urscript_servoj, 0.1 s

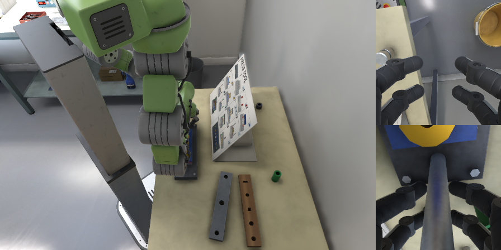R joints -45 -40 29 106 151 95 62, 276 -2 48, 20 19 -96, -71 71 0, 22, tips 18 -19 147, 18 19 147, -18 17 146, -18 -17 146. L joints 12 -8 37 87 113 156 -38, 451 277 150, 0 0 -100, 75 66 0, 33, tips 19 25 147, 18 -24 146, -18 -24 147, -18 24 146. Torso joints 832. Base. Camera -167 -625 927, 37 52 -77, 78 -63 -5
servoj([-0.7918, -0.6895, 0.5129, 1.8421, 2.6368, 1.6548, 1.0799]) # right
rq_move(211) # right
set_thumb([0.018, -0.019, 0.147]) # right
set_index([0.018, 0.019, 0.147]) # right
set_middle([-0.018, 0.017, 0.146]) # right
set_ring([-0.018, -0.017, 0.146]) # right
servoj([0.2113, -0.1428, 0.6417, 1.5217, 1.9738, 2.7200, -0.6579]) # left
rq_move(188) # left
set_thumb([0.019, 0.025, 0.147]) # left
set_index([0.018, -0.024, 0.146]) # left
set_middle([-0.018, -0.024, 0.147]) # left
set_ring([-0.018, 0.024, 0.146]) # left
set_torso([0.832])
set_base([0.000, 0.000, 0.0000])

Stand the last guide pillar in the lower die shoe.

servoj([-0.7949, -0.7103, 0.4697, 1.8770, 2.6948, 1.5064, 1.1428]) # right
rq_move(209) # right
set_middle([-0.018, 0.019, 0.147]) # right
set_ring([-0.018, -0.019, 0.147]) # right
set_middle([-0.018, -0.024, 0.146]) # left
set_base([0.000, 0.000, -0.0001])
